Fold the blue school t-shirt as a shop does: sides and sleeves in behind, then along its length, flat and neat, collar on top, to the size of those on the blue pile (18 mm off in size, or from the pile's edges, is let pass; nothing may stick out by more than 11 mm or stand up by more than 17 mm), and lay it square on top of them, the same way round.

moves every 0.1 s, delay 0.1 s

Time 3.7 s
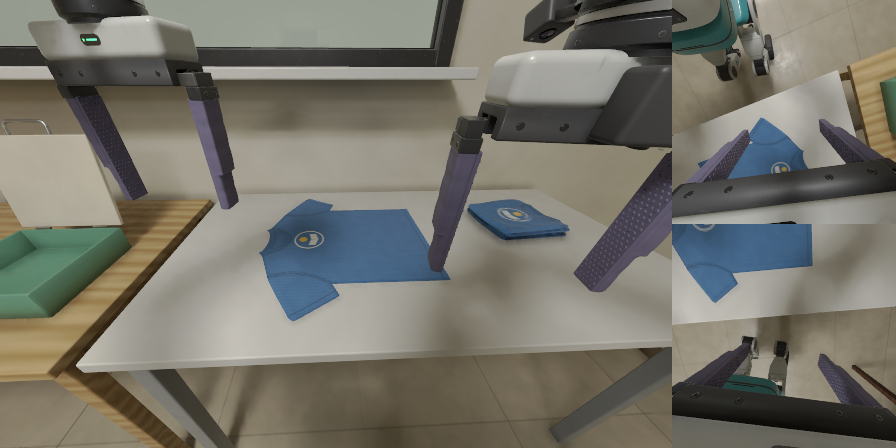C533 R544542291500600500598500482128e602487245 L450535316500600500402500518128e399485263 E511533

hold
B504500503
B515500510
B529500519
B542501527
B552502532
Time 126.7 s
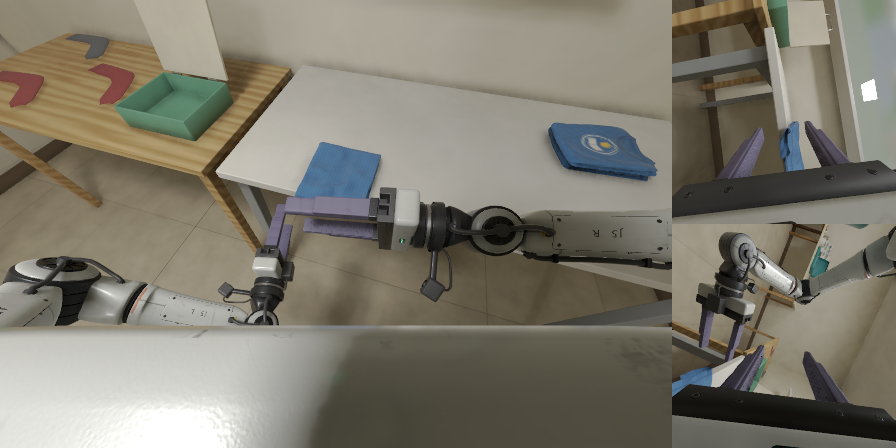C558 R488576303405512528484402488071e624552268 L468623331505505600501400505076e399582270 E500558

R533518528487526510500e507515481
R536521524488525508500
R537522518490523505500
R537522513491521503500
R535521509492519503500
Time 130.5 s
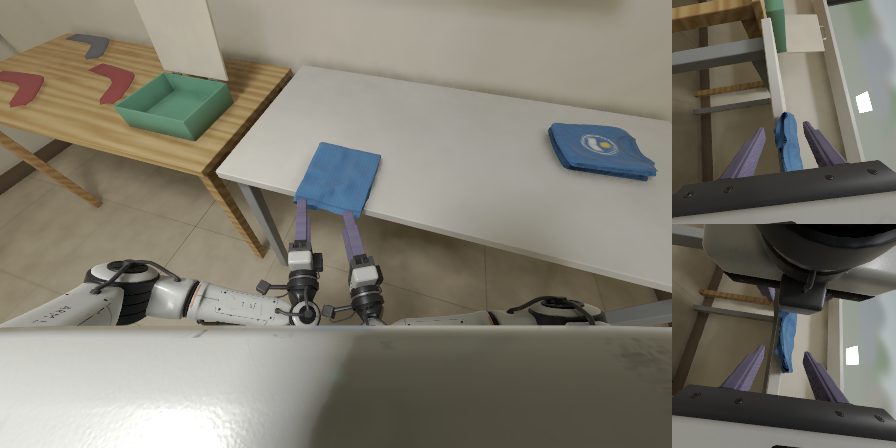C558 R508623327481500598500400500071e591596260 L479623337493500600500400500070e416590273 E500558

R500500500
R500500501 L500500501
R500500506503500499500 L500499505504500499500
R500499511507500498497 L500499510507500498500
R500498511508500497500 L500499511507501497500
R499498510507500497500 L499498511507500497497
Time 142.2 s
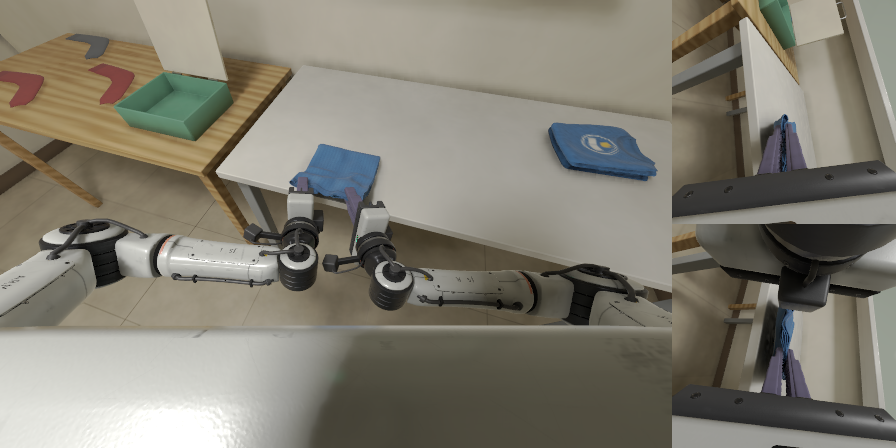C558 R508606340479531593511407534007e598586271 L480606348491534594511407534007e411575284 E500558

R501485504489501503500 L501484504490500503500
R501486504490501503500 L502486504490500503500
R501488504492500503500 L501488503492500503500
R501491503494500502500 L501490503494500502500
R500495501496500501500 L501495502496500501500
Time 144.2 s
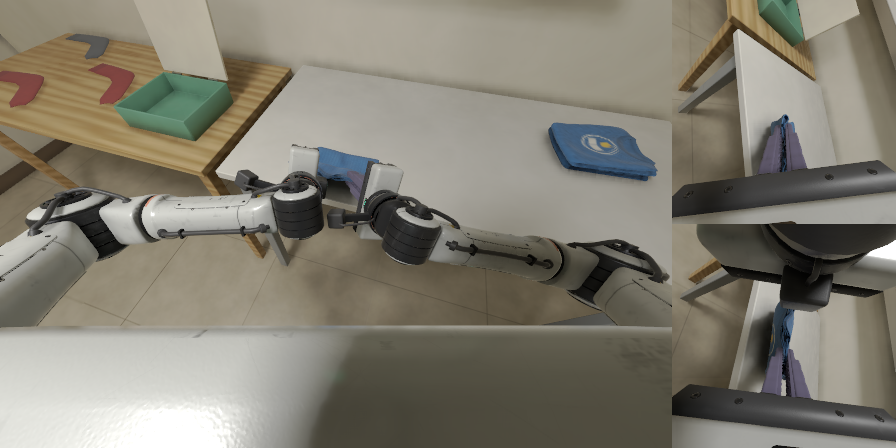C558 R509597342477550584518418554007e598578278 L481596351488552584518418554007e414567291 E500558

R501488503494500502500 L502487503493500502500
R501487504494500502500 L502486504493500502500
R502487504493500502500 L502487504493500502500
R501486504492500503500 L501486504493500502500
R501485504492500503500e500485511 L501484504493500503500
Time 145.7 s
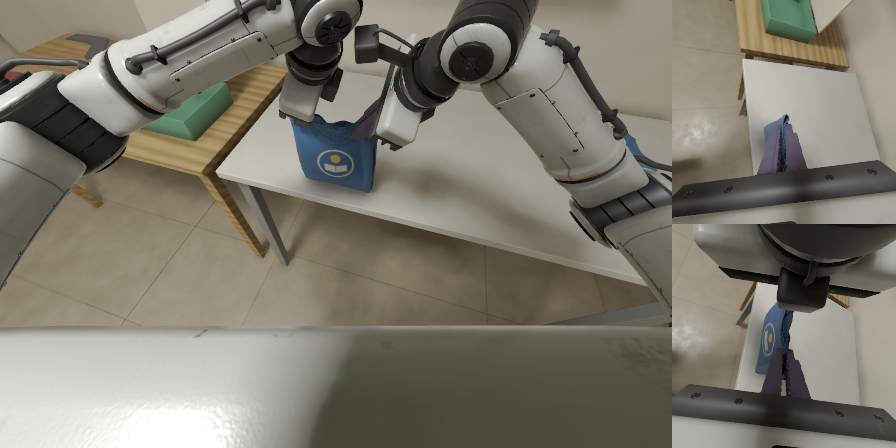C558 R511569347466579551529457585007e592558294 L482568356477583550529457585007e429532303 E500558

R499480500490503503500 L499480503490502504500e513470500
R498482500490503503500 L500482503490503504500e512472498
R496485499490503504500 L499484503490503503500e511474497
R494486498490505504500e492484507 L496485503491505503500e509476497
R490487497491508504500e494479507 L493487503491508504500e506478496
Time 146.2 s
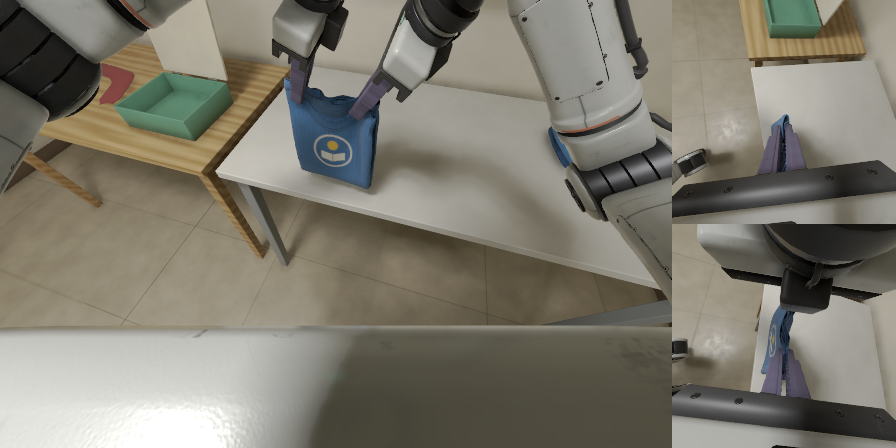C558 R509560347463585537536477590007e587549298 L482558358473590534536477590007e436517302 E500558

R485488495491510504500e493479506 L490488504491510505500e504480495
R483489493491512505500e491481506 L488489505492512505500e502482495
R481491492492513505500e487486506 L488490505493513504500e499484495
R480492492494513505500e484491505 L487492504494514504500e497485496
R480494492495513504500e487490504 L488494504495513504500e496487496
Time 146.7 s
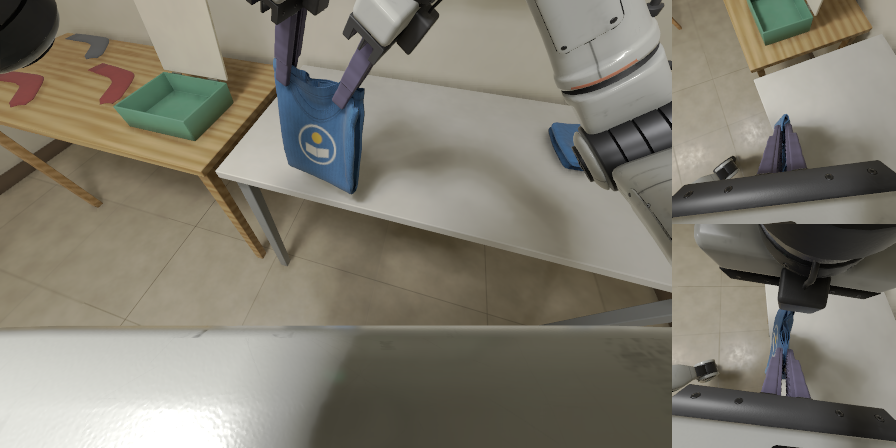C558 R500554344462588531556495582007e580540302 L476552360472593525556495582007e437507299 E500558

R481496493495513504500e490487503 L489496503495512504500e497490496
R482498494496512504500e489491503 L490497503496512504500e496494497
R482498494496512504500e487496503 L491498503497512504500e494497498
R482498494497512504500 L491499502497512503500
R482498494497511504500 L492499501497512503500
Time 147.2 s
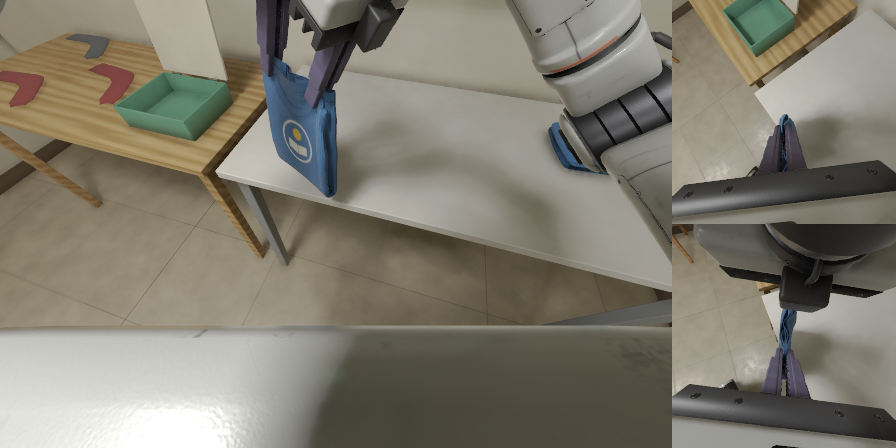C558 R490552340464587532575507566007e573536303 L470550362470592524574506566007e434504298 E500558

R482499494498511504500 L492498501497511503500
R483499494498511503500 L493498501498511503500
R483499494498511503500 L493499501498511503500
R483499495498511503500 L492499501499511503500
R484499496499510502500 L493500500499510502500
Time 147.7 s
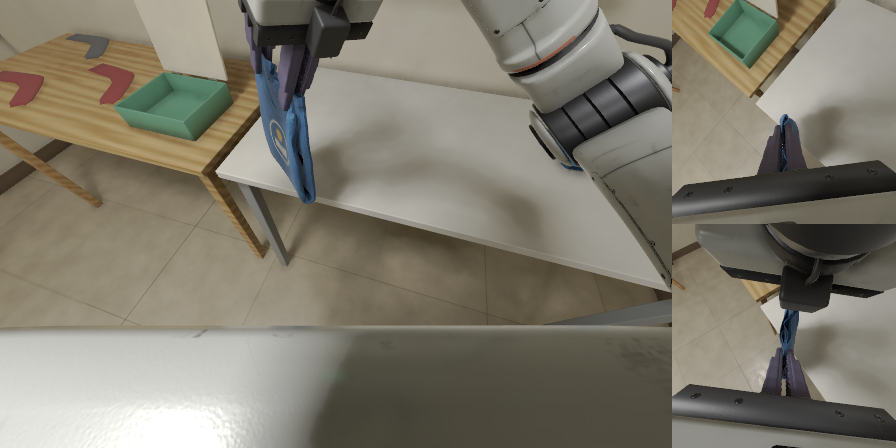C558 R480551336466587536587514548007e564534304 L466550362471592526587514548007e429504297 E500558

R485499495499509502500 L494499500499509502500
R486499496500509502500e487489500 L495500499499509502500
R487499497500509501500e491483499 L495500499499509501500
R487500496500508501500e489487499 L495500499499508501500e490500497
R489500497500506501500 L495499500500507501500
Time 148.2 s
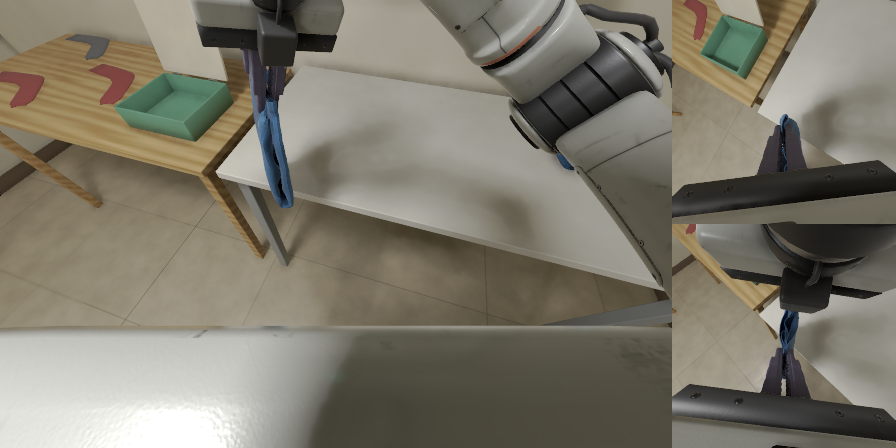C558 R472550334471586541593517531007e557528304 L463549362473592530593517532007e423503296 E500558

R494499498500504501500
hold
hold
hold
R500500500 L500500499
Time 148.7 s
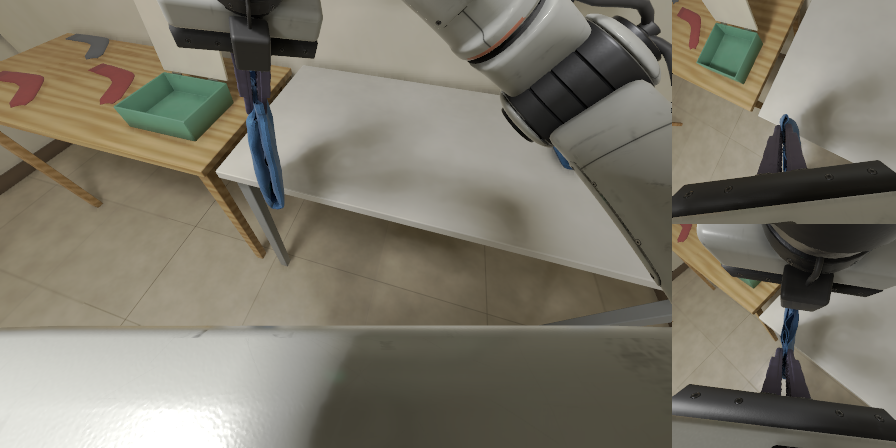C558 R470551334472586543595518527007e555528304 L462550362474591531595518527007e422504295 E500558

hold
hold
hold
hold
hold
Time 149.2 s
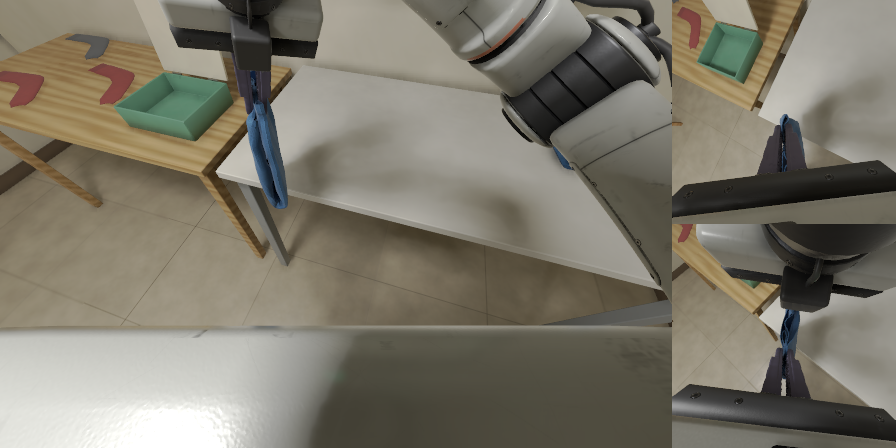C558 R470551334472586542595518527007e555528304 L462550362474591531595518528007e422504296 E500558

hold
hold
hold
hold
hold
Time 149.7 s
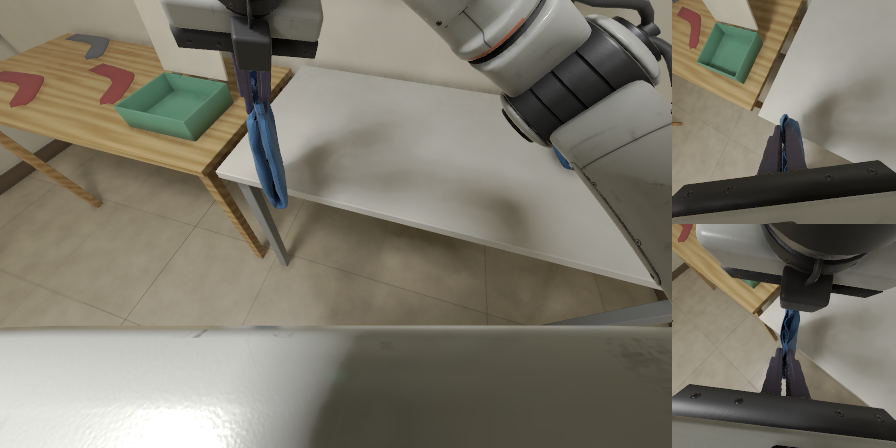C558 R470551334472586542595518527007e555528304 L462550362474591531595518528007e422504296 E500558

hold
hold
B501500497
B501500491
B501500485
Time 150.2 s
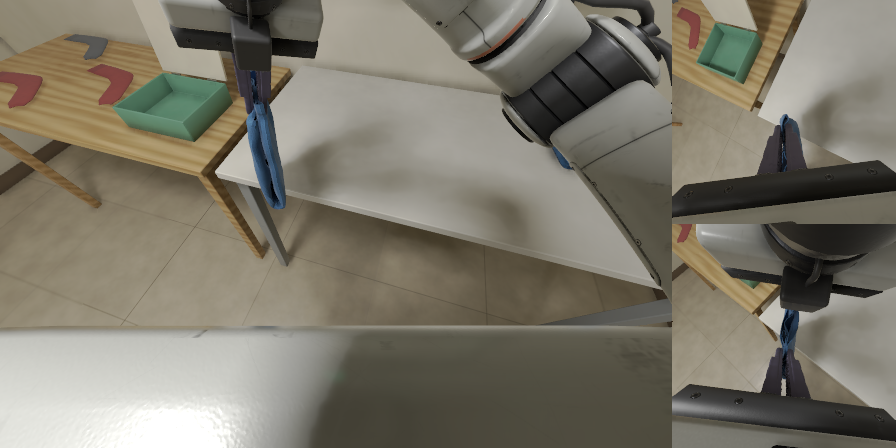C558 R470551334472586543595518527007e555528304 L462550362474591531595518528007e422504296 E500558

B502500479
L501500500500501500500 B502500473
B502500466
R501500500 B503500461
L501499500 B504500456
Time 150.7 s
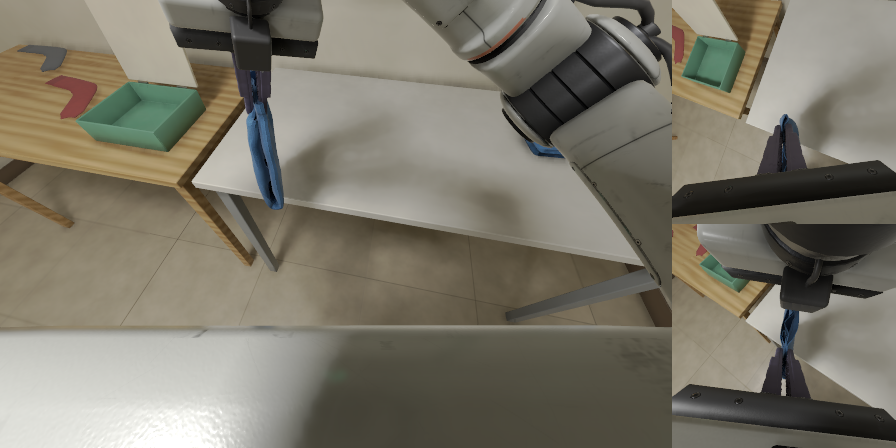C558 R470551334472586543595518527007e555528304 L462550362474591532595518527007e422504296 E500558

B504500451
B504500446
B504499441
R501500500 L501500500 B504499437
B505500433
